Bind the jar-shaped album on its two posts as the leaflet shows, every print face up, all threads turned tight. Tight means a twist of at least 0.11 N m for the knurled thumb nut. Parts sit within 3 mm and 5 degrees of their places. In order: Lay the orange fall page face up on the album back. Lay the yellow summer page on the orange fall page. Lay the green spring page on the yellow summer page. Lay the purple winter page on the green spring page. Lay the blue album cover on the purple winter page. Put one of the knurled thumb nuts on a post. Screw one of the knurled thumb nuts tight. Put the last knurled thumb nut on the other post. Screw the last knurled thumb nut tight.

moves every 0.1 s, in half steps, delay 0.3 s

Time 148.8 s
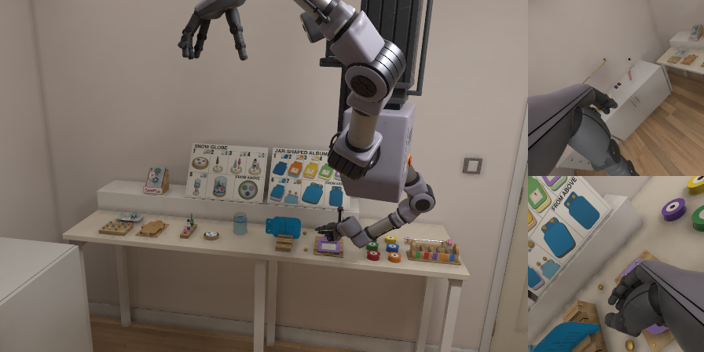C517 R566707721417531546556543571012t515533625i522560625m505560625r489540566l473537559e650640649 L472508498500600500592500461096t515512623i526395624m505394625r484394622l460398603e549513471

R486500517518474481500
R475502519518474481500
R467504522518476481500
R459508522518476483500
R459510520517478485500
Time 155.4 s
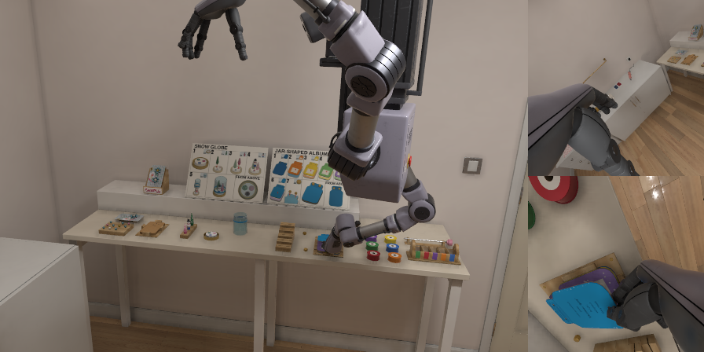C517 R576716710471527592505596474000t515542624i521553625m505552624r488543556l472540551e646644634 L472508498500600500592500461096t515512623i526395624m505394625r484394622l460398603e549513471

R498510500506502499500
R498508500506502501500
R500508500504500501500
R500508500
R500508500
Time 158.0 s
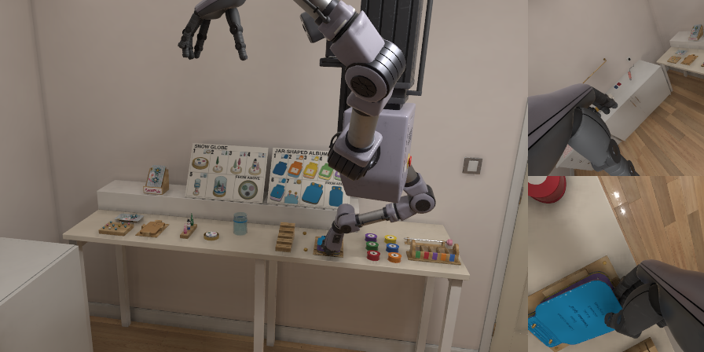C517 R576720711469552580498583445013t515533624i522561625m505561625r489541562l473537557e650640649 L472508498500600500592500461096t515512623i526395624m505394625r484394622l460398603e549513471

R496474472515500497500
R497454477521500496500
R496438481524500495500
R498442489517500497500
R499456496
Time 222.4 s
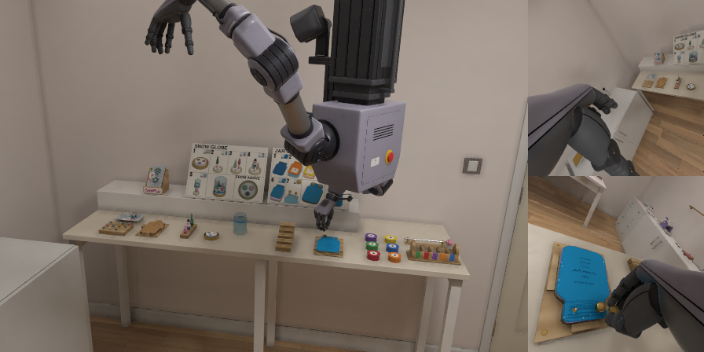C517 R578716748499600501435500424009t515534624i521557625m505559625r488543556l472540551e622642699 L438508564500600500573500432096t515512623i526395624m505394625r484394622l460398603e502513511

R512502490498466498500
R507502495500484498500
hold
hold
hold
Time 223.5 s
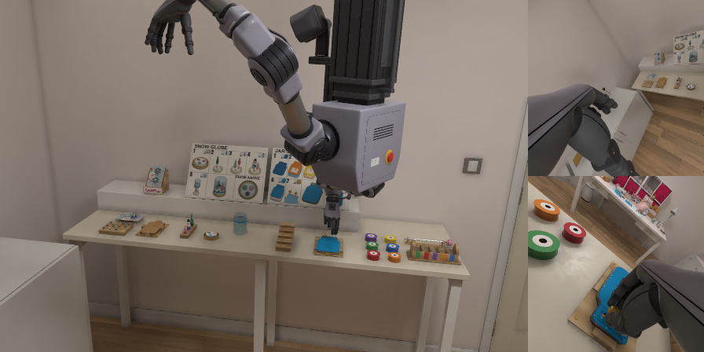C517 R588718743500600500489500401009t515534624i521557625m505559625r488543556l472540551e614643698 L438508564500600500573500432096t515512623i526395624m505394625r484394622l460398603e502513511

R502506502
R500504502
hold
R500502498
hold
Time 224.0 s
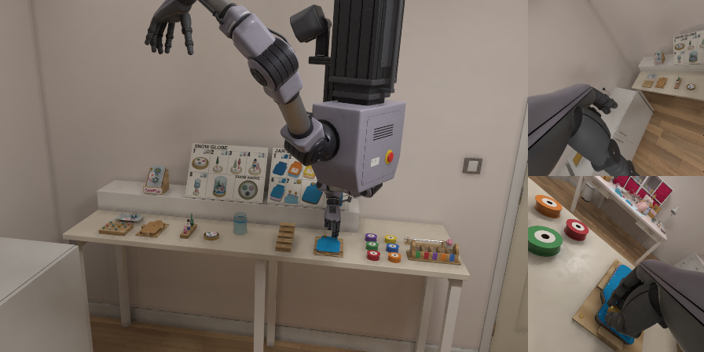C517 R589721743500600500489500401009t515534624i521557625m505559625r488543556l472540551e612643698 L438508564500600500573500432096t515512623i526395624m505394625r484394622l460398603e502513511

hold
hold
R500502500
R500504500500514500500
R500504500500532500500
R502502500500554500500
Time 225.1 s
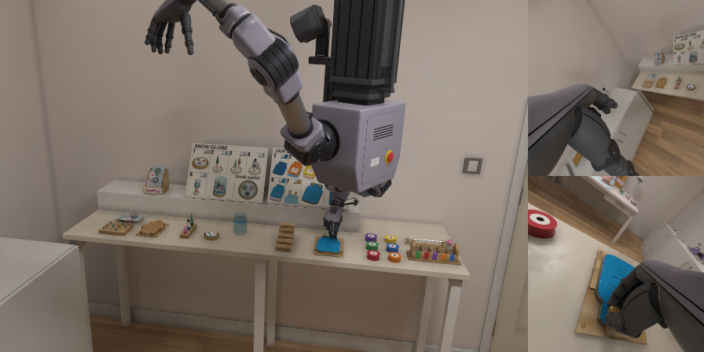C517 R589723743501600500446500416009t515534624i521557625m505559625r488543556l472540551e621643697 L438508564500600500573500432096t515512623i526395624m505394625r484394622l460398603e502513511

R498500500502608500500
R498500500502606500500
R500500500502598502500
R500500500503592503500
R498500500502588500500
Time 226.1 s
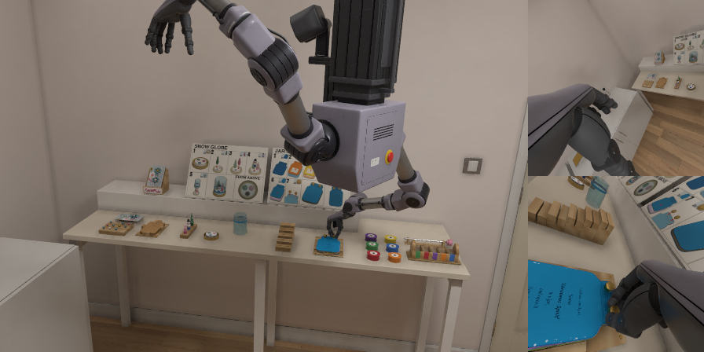C517 R588723743500600498432501574009t515534624i521557625m505559625r488543556l472540551e651643668 L438508564500600500573500432096t515512623i526395624m505394625r484394622l460398603e502513511

R500500502503608497500
R500500502501612496500
R502500502500608498500
R502500502500610498500
R502500500499608496500
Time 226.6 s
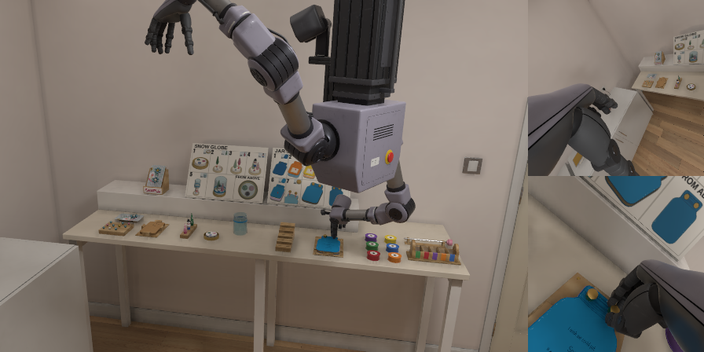C517 R588723743499600499520501598009t515534624i521557626m505559625r488543556l472540551e634654656 L438508564500600500573500432096t515512623i526395624m505394625r484394622l460398603e502513511

R502500500499608496500
R502500500498608498500
R502498498498600498500
R502498498498594498500
R500498498498578498500
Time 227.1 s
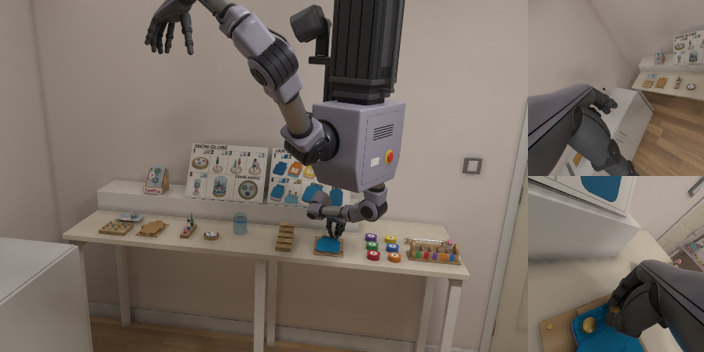C517 R588723744499600500594501535009t515534624i521556625m505559625r488543556l472540551e610657665 L438508564500600500573500432096t515512623i526395624m505394625r484394622l460398603e502513511

R500498498498558500500t503516494i499492497m500492496
R500498498498530500500t501507498i500497499m500497499
R498500498498508500500t500499500i500501500m500501500
R496500499498488500500
R496498499500474500500i500501500m500501500
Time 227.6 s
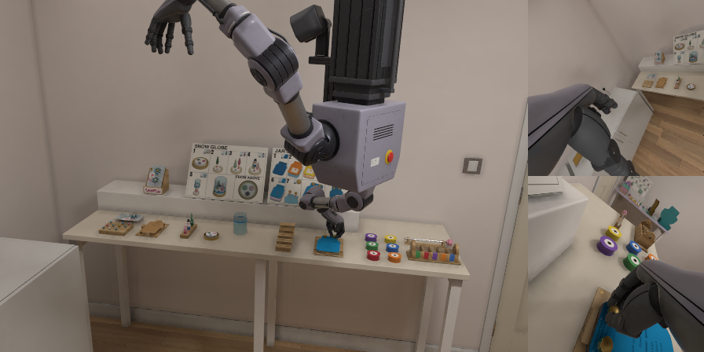C517 R589723744500600500594500466009t515534624i521556625m505559625r488543556l472540551e599653681 L438508564500600500573500432096t515512623i526395624m505394625r484394622l460398603e502513511

R498498498500452502500t500499500
R500498498500432500500t500498500i500502500m500502500
R500498498500412500500t500495500i501505499m500505500r500499502l500499502
R498498498500400500500t500495500i501508499m500504500r500499505l500499504
R500500498502392500500t500497500i500505500r500499505l500499504
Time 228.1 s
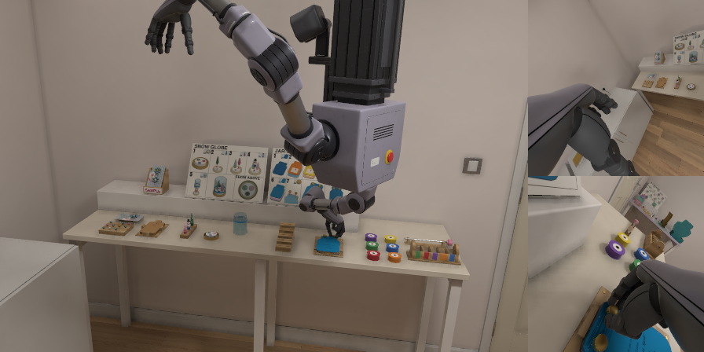C517 R588722743500600499600500491014t515531624i521559626m505561625r488543556l472540551e600654678 L438508564500600500573500432096t515512623i526395624m505394625r484394622l460398603e502513511

R500500500502390502500t500501500i500502500r500499506l500499505
R500498500502392502500r500499505l500499504
R500498500502390500500r500499504l500499504
R500500498502392502500r500499502
R500500498502388502500
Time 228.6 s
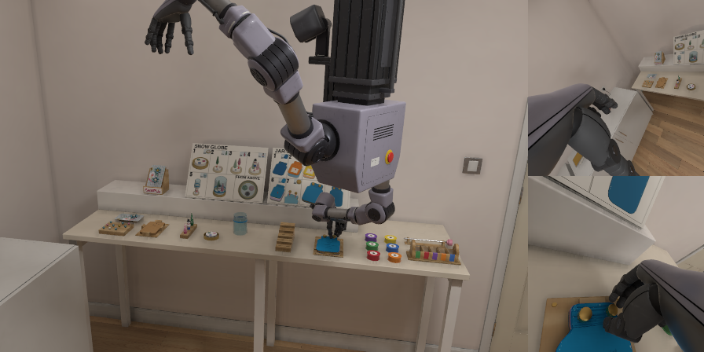C517 R588722743500600499566501575023t515528624i522566625m505565625r489541563l473538556e615657660 L438508564500600500573500432096t515512623i526395624m505394625r484394622l460398603e502513511

R502498498502390502500
R500498500500392502500
R502496500499398504500
R502496500499404504500
R503498503500410502500
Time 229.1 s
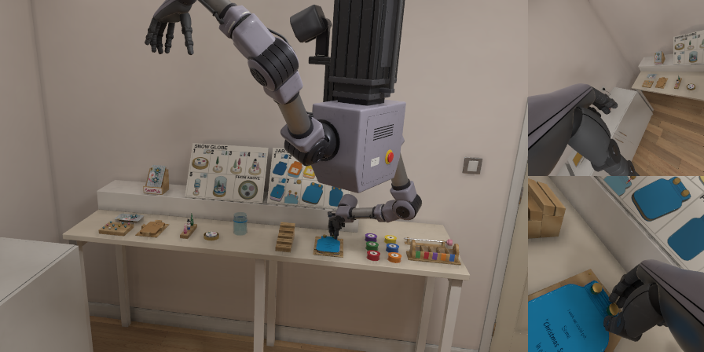C517 R588722742501600499471501596022t515529624i522565625m505565625r489540566l473538559e640651657 L438508564500600500573500432096t515512623i526395624m505394625r484394622l460398603e502513511

R502498502500412502500
R502498502500412502500
R500498500498408502500
R498496502498404502500
R500496502498400502500
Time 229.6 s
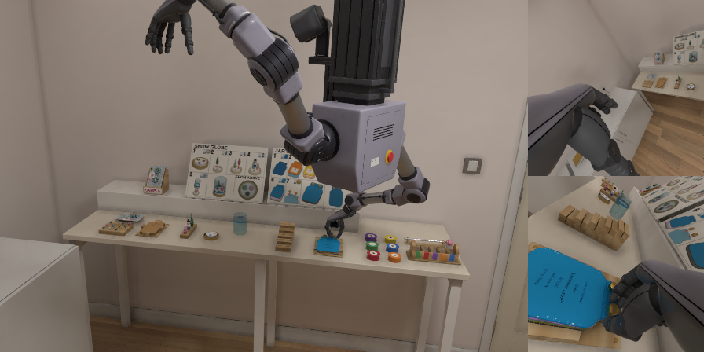C517 R588723742501600500408501540022t515529624i522565625m505565625r489540566l473538559e653640673 L438508564500600500573500432096t515512623i526395624m505394625r484394622l460398603e502513511

R500496502498394502500
R500498502498392502500
R500498502498392502500
R500500502496396499500
R498500502498406498500m500499500
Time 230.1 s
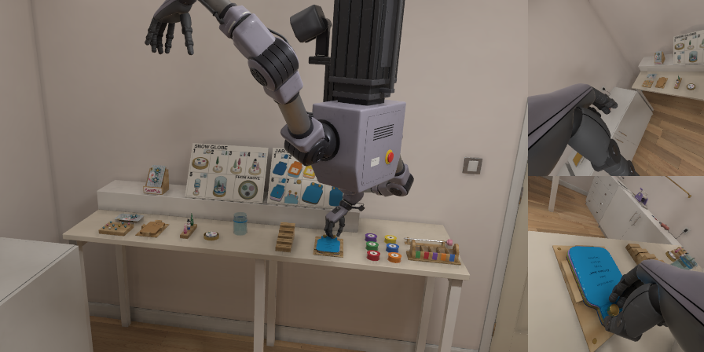C517 R589722743500600501413501451022t515529624i522565625m505565625r489540566l473538559e642639690 L438508564500600500573500432096t515512623i526395624m505394625r484394622l460398603e502513511

R498500502498420498500t500501500
R498502500498440498500t501507499i500497500m500497499r500500499l500500499
R500500500498464498500t500501500i500499500m500499500r500500501l500500501
R500500500t500504499i500498499m500497499r500501500l500499500
Rt499498500i500500501m500501500r500500501l500500501
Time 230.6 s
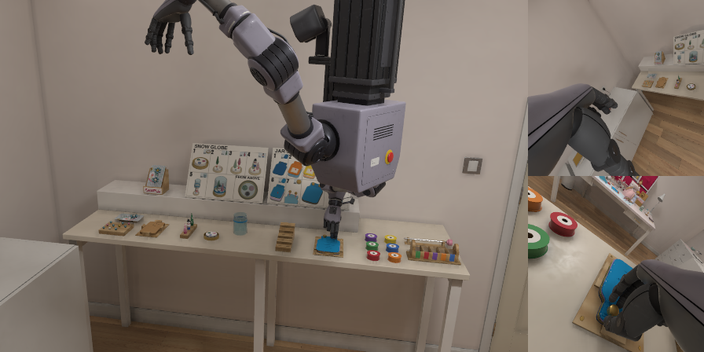C517 R588723743499600500478500402021t515529624i522565625m505564625r489540566l473538559e615643698 L438508564500600500573500432096t515512623i526395624m505394625r484394622l460398603e502513511

Ri500500501
Rt500498501i500501501m500501501
Rt500503501i500497500m500496501
R500500500502504498500i499495499
R500500500502514498500t500502500i500497500m500499500
R500500500500526500500t501511496i499493498m500495497r500500498l500500499
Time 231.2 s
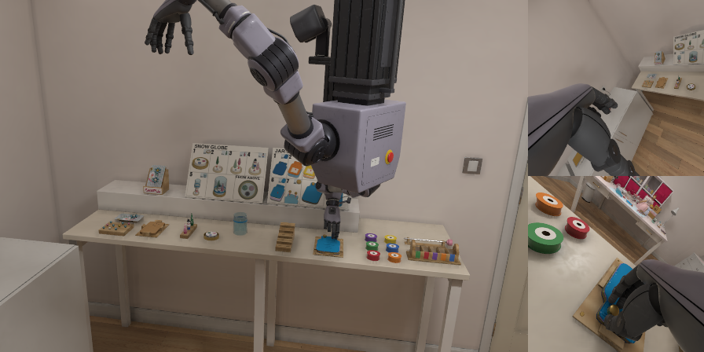C517 R588723743500600499489499401019t515530624i522564626m505563625r489540566l473538560e610643699 L438508564500600500573500432096t515512623i526395624m505394625r484394622l460398603e502513511

R502500500500546500500t502520492i499490496m500491495r500500497l500500497
R502500498500568500500t503522492i499488496m500489495
R502500498500586502500t503522492i499488496r500500497
R500500498502600502500t504523490i499488495m500489495r500500497l500500498
R500498498502608502500t504522491i499489495m500490495l500500498
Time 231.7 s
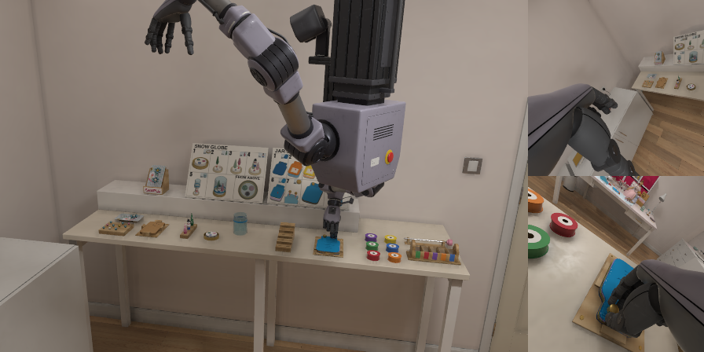C517 R588723743501600500469501405009t514535624i521559625m505559625r489540565l473538559e615643698 L438508564500600500573500432096t515512623i526395624m505394625r484394622l460398603e502513511

R498498498500610502500t504519493i499490496m500491496r500500497l500500498
R498500500502606502500l500500498
R498500500502604502500t503518494m500492497r500501497l500501498
R498500498502600502500t503517494i499490497l500501498
R498500498502594500500i499491497m500493497r500501498l500501498
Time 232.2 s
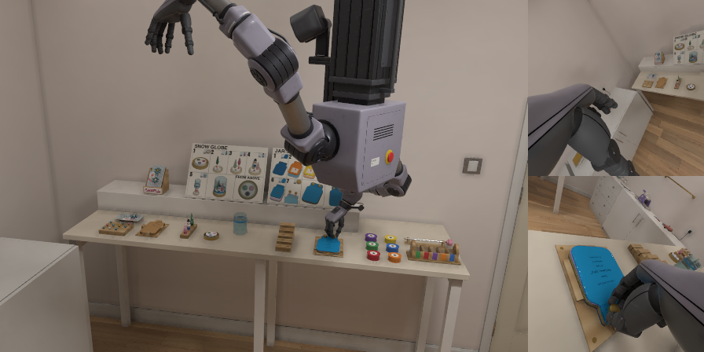C517 R589723743502600500406502466008t514535624i521559625m505559624r489540560l473538555e642639690 L438508564500600500573500432096t515512623i526395624m505394625r484394622l460398603e502513511

R498500500504590501500t503516494r500501498l500501498
R498500500504586501500t502514495i499492497m500494497
R496498499504588501500m500494498r500501499l500501499
R498500502504590501500t502513495
R498500502502598498500t502514495r500501500
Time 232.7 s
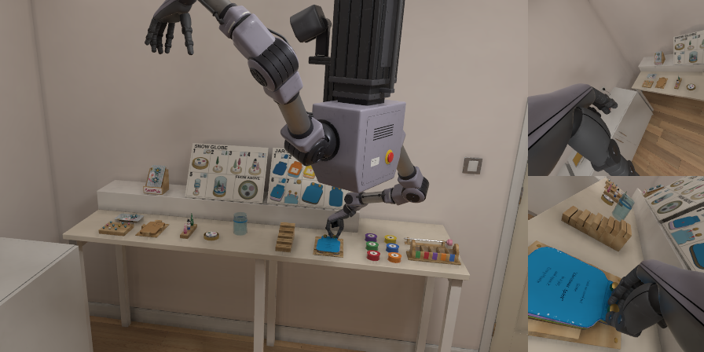C517 R588723743501600499415502552009t515535624i521559625m505559625r488541557l473539552e653641672 L438508564500600500573500432096t515512623i526395624m505394625r484394622l460398603e502513511

R498500502502604498500
R498500502502608498500t503516495i499491497m500493497
R498500502502606498500
R498500502501608496500
R500500502501610496500
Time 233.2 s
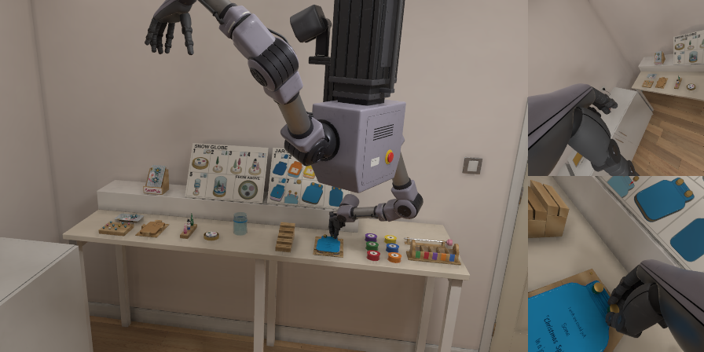C517 R588723743500600499486501599009t514535624i521559625m505559625r488543556l472540551e640651657 L438508564500600500573500432096t515512623i526395624m505394625r484394622l460398603e502513511

R500500502500610498500t503515495i499492497m500494497
R500500502500610498500
R500500502498608498500t502514496m500495498
R500498502498604498500t502514495i499493497
R500498500498596498500
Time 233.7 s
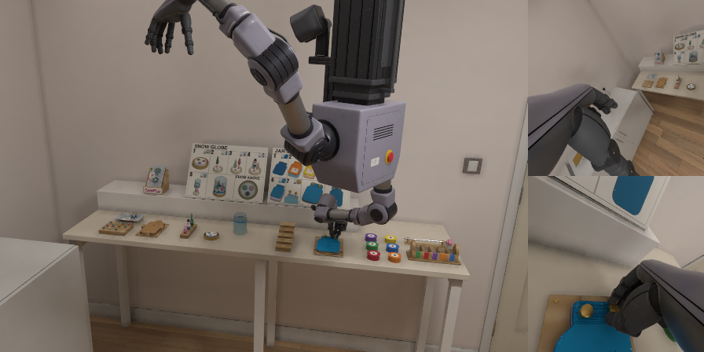C517 R588723743499600500576501565009t515535624i521558625m505559625r488543556l472540551e615657660 L438508564500600500573500432096t515512623i526395624m505394625r484394622l460398603e502513511

R500498500498582498500
R500498500498562498500
R500498500498538500500t501507498i500496499m500497499
Rt500500501i500499500m500499500
R500498500498494500500t500499500i500501500m500501500
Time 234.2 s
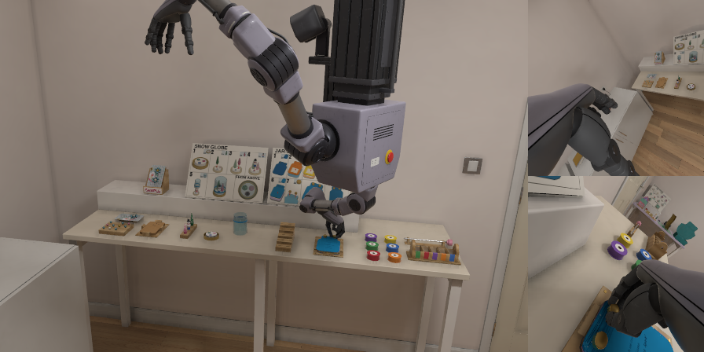C517 R588723743500600501598500481009t515535624i522559625m505559625r488543556l472540551e599654678 L438508564500600500573500432096t515512623i526395624m505394625r484394622l460398603e502513511

R500498500500478500500
R500498500500460500500t500500499i500501499m500501499
R500498498500438500500t500499500i500501500m500501500
R498498500500416500500t500497500i500504500m500504500
R498498498500402500500t500496500
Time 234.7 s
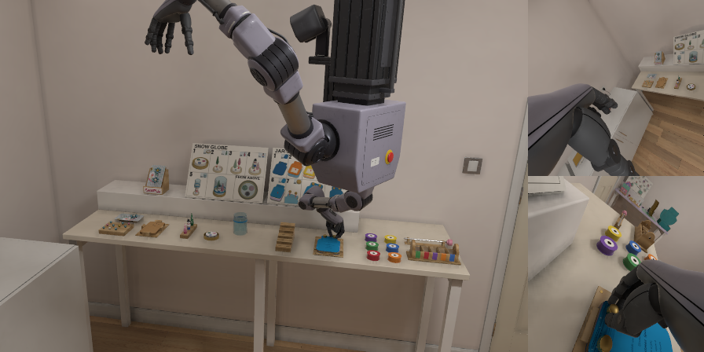C517 R588723744500600500596500472013t514533624i522560625m505561625r488543556l472540551e598653681 L438508564500600500573500432096t515512623i526395624m505394625r484394622l460398603e502513511

R500500498500394500500i500502500
R500500498502392500500i500501500r500498504l500499504
R500500498502392500500r500497506
R500500498502390502500r500497507l500499505
R502500498500392502500i500501500m500501500r500499506l500499504
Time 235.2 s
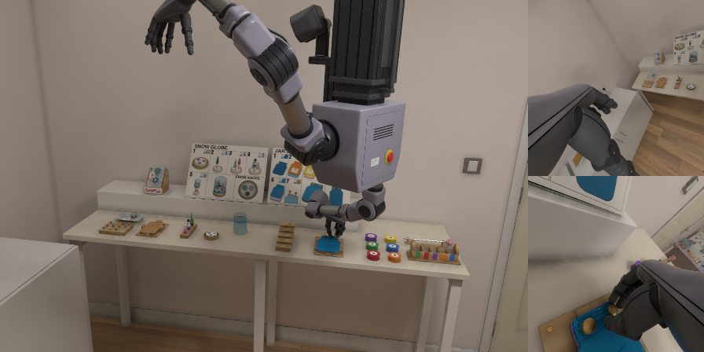C517 R588722743500600499588500547020t514529624i522564625m505564625r488543556l472540551e610657665 L438508564500600500573500432096t515512623i526395624m505394625r484394622l460398603e502513511

R502498498500390502500l500499504
R500498500502390502500
R500498500499390504500r500500501
R500498500499394504500
R502498500499404504500
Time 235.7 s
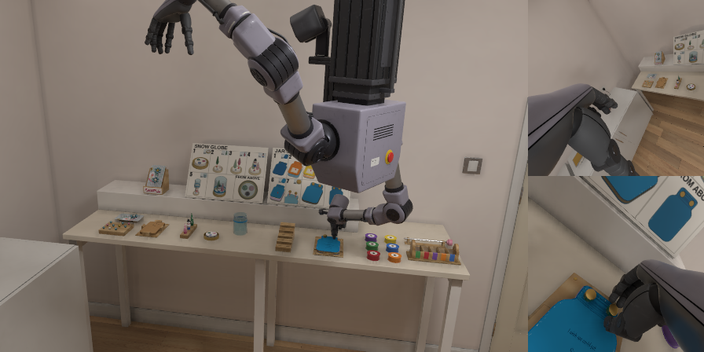C517 R588722743502600499507501600022t514528624i522565625m505565625r489540565l473538558e634654655 L438508564500600500573500432096t515512623i526395624m505394625r484394622l460398603e502513511

R502500500500408502500
R502498500500410502500
R502498500498412502500
R502498500496412501500
R500496502498404502500
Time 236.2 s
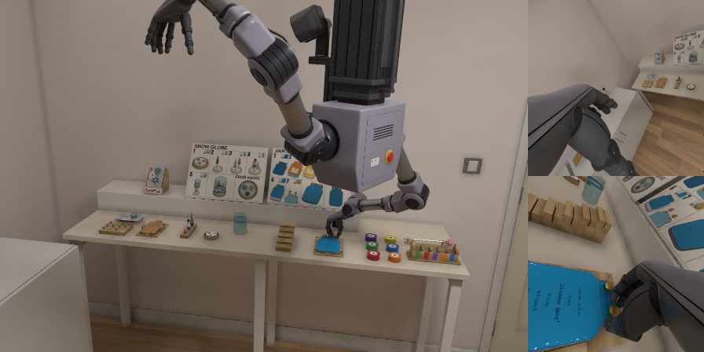C517 R588723743501600500424501565022t514528624i522565625m505566625r489540566l473538559e651643668 L438508564500600500573500432096t515512623i526395624m505394625r484394622l460398603e502513511

R499496504498400502500
R500496502496396501500
R498498502496392501500
R500498502496390501500
R498500500496396499500
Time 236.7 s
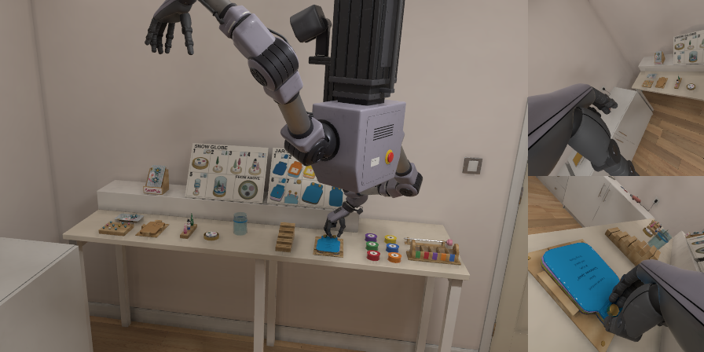C517 R589723743501600501401502484022t514528624i522565625m505566625r489540566l473538559e648638687 L438508564500600500573500432096t515512623i526395624m505394625r484394622l460398603e502513511

R498500500498404498500
R498500500498416498500t501502500i500499500m500498500
R498500500498436498500t501505499m500497499
R498500500498456498500t501500500i500501500m500499500
R500500500498478498500t500501500i500501500
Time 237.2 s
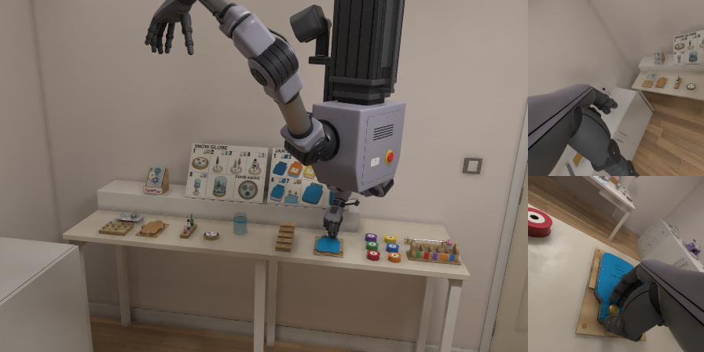C517 R589723743499600501457501410022t514528624i522565625m505566625r489540566l473538559e621643697 L438508564500600500573500432096t515512623i526395624m505394625r484394622l460398603e502513511

Rt501509498i500496499m500496499r500500499l500500499
R500500500t501519494i499491498m500491497r500500497l500500497
Rt502520493i499490497m500490496
Rt499495501i500504501m500502501r500500502l500500502
R498500498500502500500t500506498i500499500m500497499r500500502l500500502
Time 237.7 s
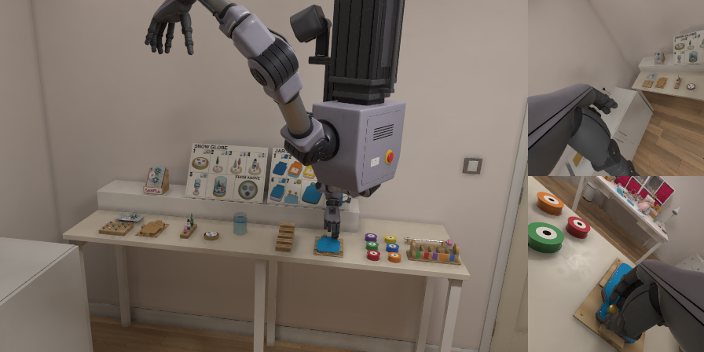C517 R589723743500600500490500401017t515532624i522565625m505563625r489540566l473538559e610643699 L438508564500600500573500432096t515512623i526395624m505394625r484394622l460398603e502513511

R498500498500506500500t502519493i499493498m500491496r500501499l500500499
R500500498500518500500t503531486i499486495m500485493r500500497
R500500498500532500500r500500497
R500502498500552500500t503529486i499487495m500486493r500500497l500500498
R498502498500572500500m500485493l500500498
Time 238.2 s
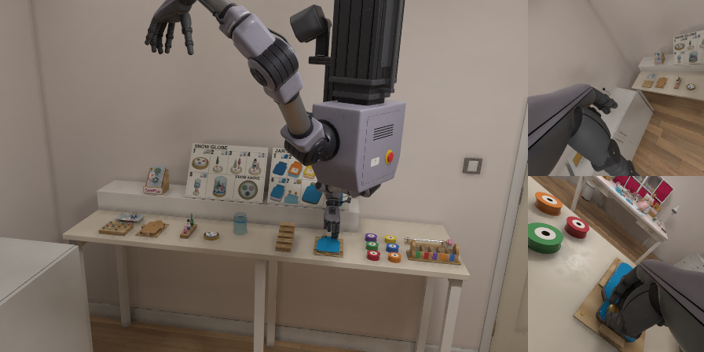C517 R589723743500600500488500401010t516535623i522561624m505560624r489540565l473538558e610643699 L438508564500600500573500432096t515512623i526395624m505394625r484394622l460398603e502513511

R499502496500588500500r500500497l500500498
R499502496500602502500r500501497l500501498
R501502496502608502500
R498502498502610502500r500501498l500501498
R498502498500608502500
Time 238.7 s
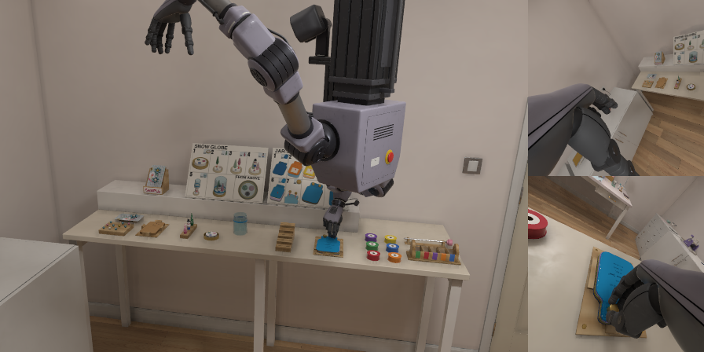C517 R589723743501600500439501421008t515536623i522560624m505560624r489540560l473538554e626642696 L438508564500600500573500432096t515512623i526395624m505394625r484394622l460398603e502513511

R498502498500606500500t505528487i499488496r500501498l500501498
R498502500502598500500
R498502500503592503500
R496502499503590503500t505526488m500486493r500501500
R496500499502588500500
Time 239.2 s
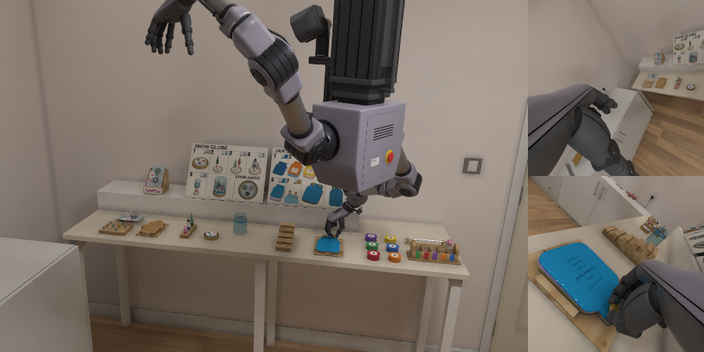C517 R589723743502600499400502507008t514537623i522560624m505559624r488542557l472539552e651638683 L438508564500600500573500432096t515512623i526395624m505394625r484394622l460398603e502513511

R496500499502590500500t504525489m500487494
R496502501504596499500t504524489i499488495
R498502502502600498500t504523490
R498502502502606498500m500488494
R500502502502608498500
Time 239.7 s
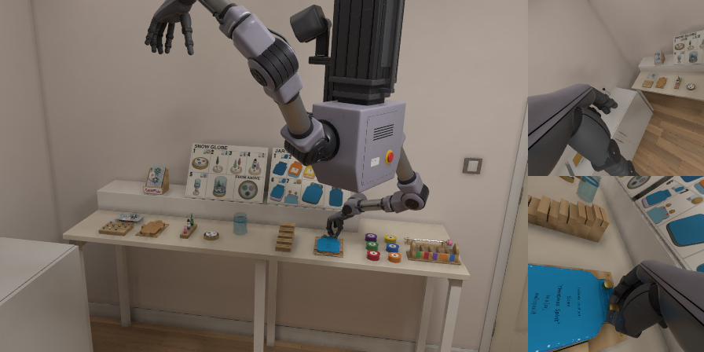C517 R588723743500600498439501579008t516537623i522560624m505559624r488543556l472540551e649645664 L438508564500600500573500432096t515512623i526395624m505394625r484394622l460398603e502513511

R500502502502610498500t503525489
R499500504502610498500
R499500504501608496500
R502500502501610496500
R502500502500610498500
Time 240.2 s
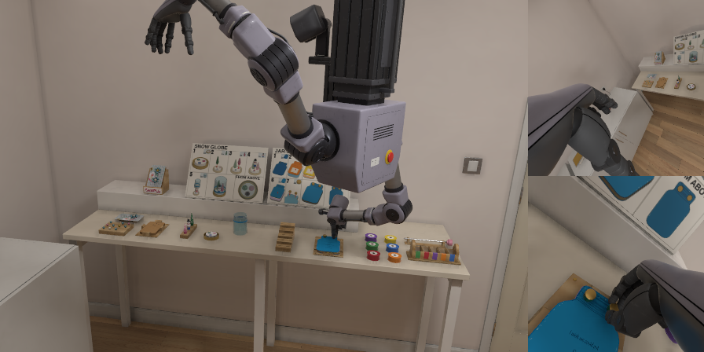C517 R588723743499600499531501595008t516537623i522560624m505558624r488543556l472540551e628655655 L438508564500600500573500432096t515512623i526395624m505394625r484394622l460398603e502513511

R503500503500608498500
R503500503498604498500
R504500501498592498500
R502500500498576498500
R502500500498556498500t502522491i499490497m500490495
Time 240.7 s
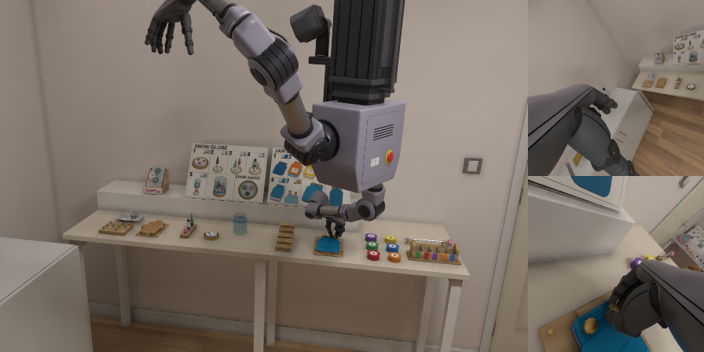C517 R588723743499600501597501525008t516537623i522560624m505559624r488543556l472540551e606657669 L438508564500600500573500432096t515512623i526395624m505394625r484394622l460398603e502513511

R502500498498532498500t501509497i500496499m500496498
R502498498498508500500t500499500i500500499m500499500
R502498498498488500500i500501500m500501500
R502500498500474500500
R500498500500452500500t500501499i500501500m500501499
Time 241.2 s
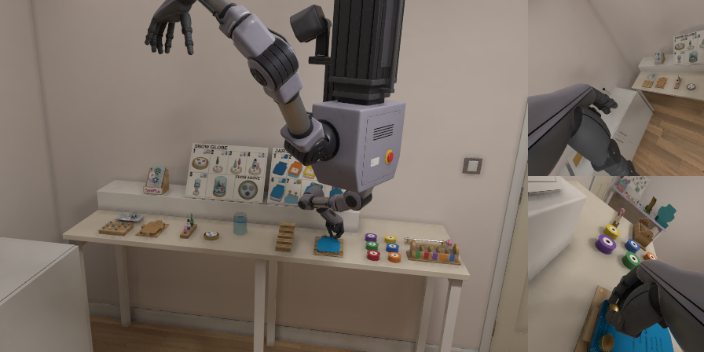C517 R588723744500600500594500465009t516536623i522560624m505559624r488543556l472540551e597652682 L438508564500600500573500432096t515512623i526395624m505394625r484394622l460398603e502513511

R500498500500432500500t500499500i500502500m500502500
R500500498500414500500m500502500
R500500498500400500500t500499500m500502500
R500500498500392500500i500499500m500501500
R498498500502392500500
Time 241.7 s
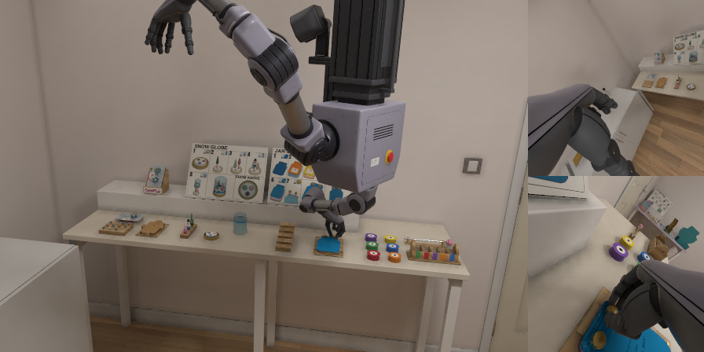C517 R588722744500600499600500498014t516533623i522562624m505561624r488543556l472540551e601655675 L438508564500600500573500432096t515512623i526395624m505394625r484394622l460398603e502513511

R500498500502392502500i500498500
R500500500502390502500t500499500r500499501l500500501
R500500498502392502500t500498500m500501500r500499502l500499502
R500498498500392502500i500501500r500499503
R500498500500390502500r500499503l500499502
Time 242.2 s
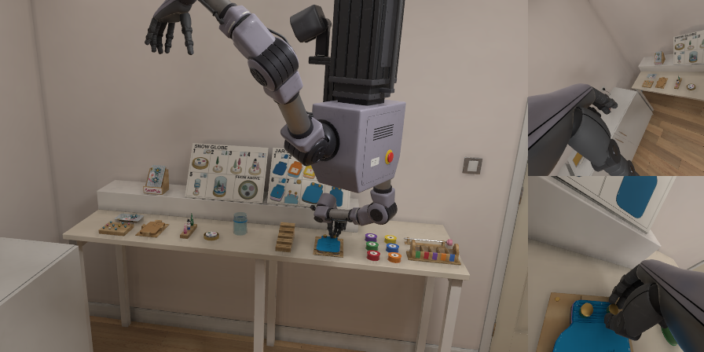C517 R588722743501600499558500581015t516532623i522562624m505563624r488543556l472540551e620657658 L438508564500600500573500432096t515512623i526395624m505394625r484394622l460398603e502513511

R500498500499390504500
R500496500499398504500r500499502l500500502
R502496500501406504500t499499501i500502501m500501501r500499503l500499503
R502498502500408502500t499498501r500499504l500499504
R502498500498412502500i500502501r500499504l500499504
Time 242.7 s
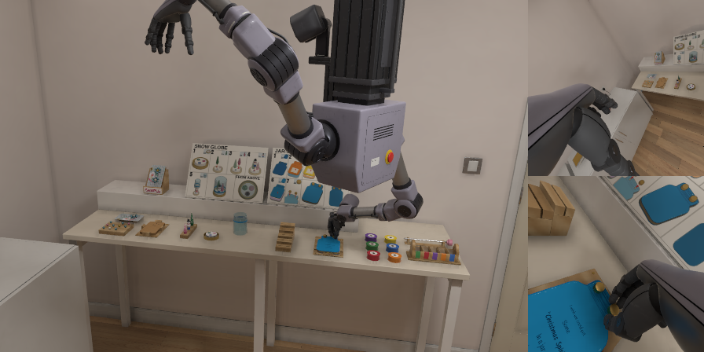C517 R588723742502600499462502592018t516530623i522563624m505564624r488541560l473539554e644649659 L438508564500600500573500432096t515512623i526395624m505394625r484394622l460398603e502513511

R500496502498414502500r500500503
R500498502498408502500r500500502
R500496502498404502500l500500501
R497494503497398503500
R500496502498392502500m500501500
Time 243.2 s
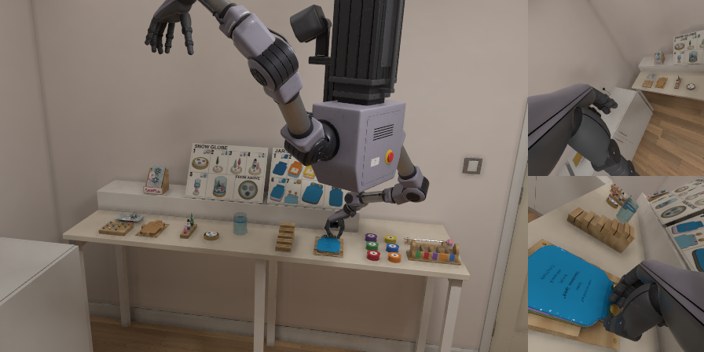C517 R589723742502600500405502533021t515529624i522565625m505565625r489540565l473538559e653639677 L438508564500600500573500432096t515512623i526395624m505394625r484394622l460398603e502513511

R498498502498392502500
R498500502496390499500
R498500502496396499500
R498500502496404499500i500499500m500499500
R498500500498424498500t500502500
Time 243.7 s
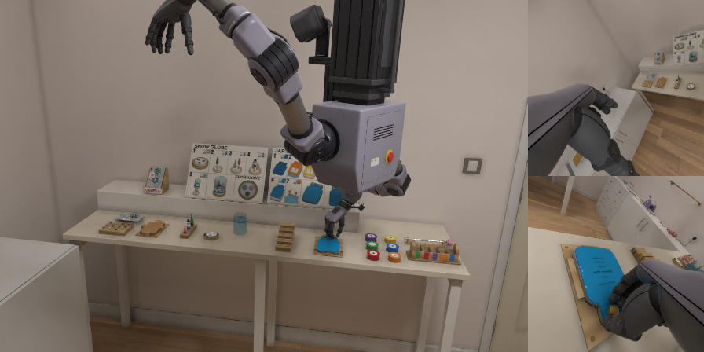C517 R589723743500600501418501442022t515529624i522565625m505565625r489540566l473538559e636640693 L438508564500600500573500432096t515512623i526395624m505394625r484394622l460398603e502513511

R498500500498442498500t501508498i500496499m500497499r500500499l500500499
R500500500498464498500t500501500i500499500m500499500r500500501l500500501
Rt500505499i500497499m500497499r500500499l500500499
Rt499498501i500502501m500501501r500500501l500500501
Rm500500501
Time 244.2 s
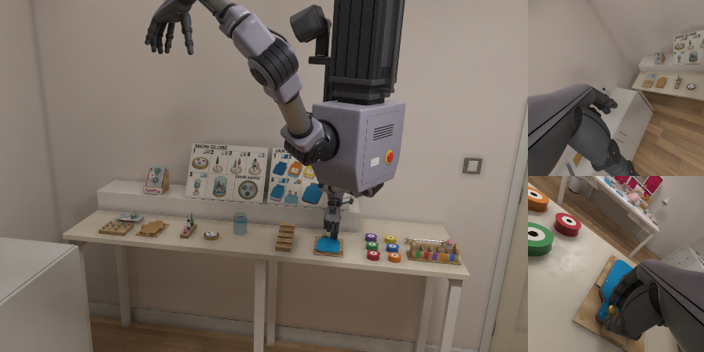C517 R589723743500600500483500402018t515531624i522563625m505564625r489540566l473538559e612643699 L438508564500600500573500432096t515512623i526395624m505394625r484394622l460398603e502513511

Ri500501501
Rt500499500i500496500m500496500
R500500502502504500500t500503499i500497499m500498499l500500499
R500500500502514500500t501513497i499493498m500494498r500500498l500500498
R502500500500526500500t500502500i500499500m500498500r500500499l500500499
R500500500500548500500t501503499i500498499m500498499
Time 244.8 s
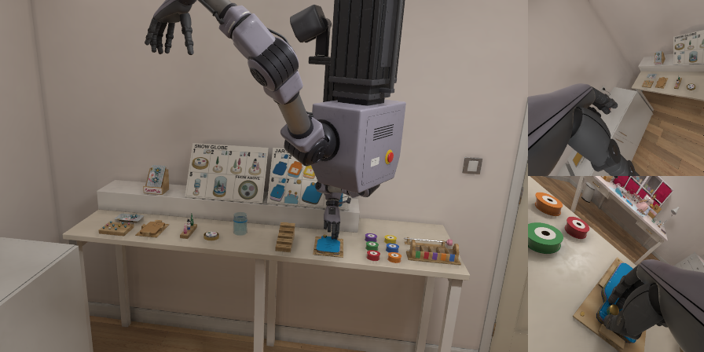C517 R588723743500600500489500401018t515530625i522563626m505562626r489540566l473538560e609643699 L438508564500600500573500432096t515512623i526395624m505394625r484394622l460398603e502513511

R500500498500568500500t502515494i499492497m500492496r500500499l500500499
R502500498500586500500t504527488i499486494m500487493r500500497l500500497
R500500500502600502500t504530486i499485494m500486493
R500500498502604502500i499484494r500500497
R500498498500610502500t505529487r500500497l500500498
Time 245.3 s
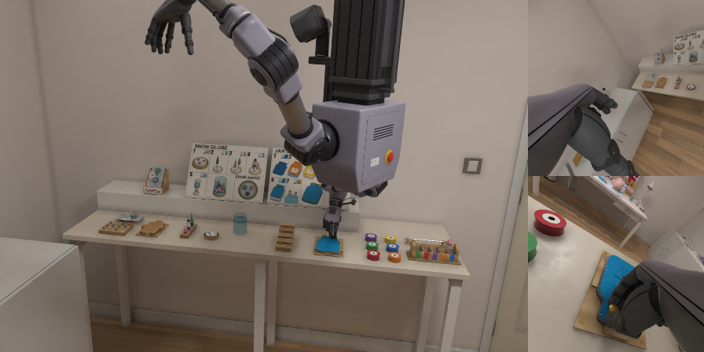C517 R588723743501600500456501410010t515534624i522559625m505559624r489540565l473538559e619643698 L438508564500600500573500432096t515512623i526395624m505394625r484394622l460398603e502513511

R498498500502606502500t505528487l500500498
R500500498502604502500t505526488i499486494m500488494r500501497l500500498
R498500498502600502500t504523490i499487495m500489495r500501497l500501498
R498500500504594501500t504521492i499488496m500490496l500501498
R496498499504588501500t504520492i499489496m500491496r500501498
